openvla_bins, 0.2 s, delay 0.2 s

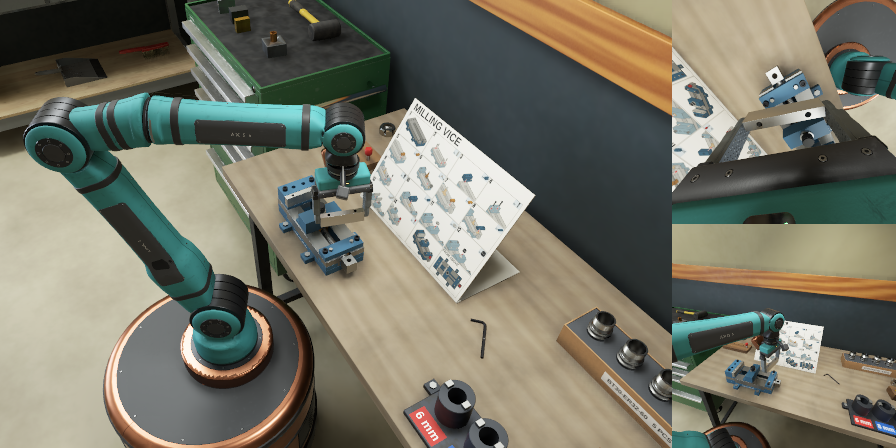R 13 -23 1257, -1 72 69, -97 15 -17, 100. Camera 1842, 1 -72 -70

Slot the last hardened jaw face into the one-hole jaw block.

112 111 150 128 115 117 208
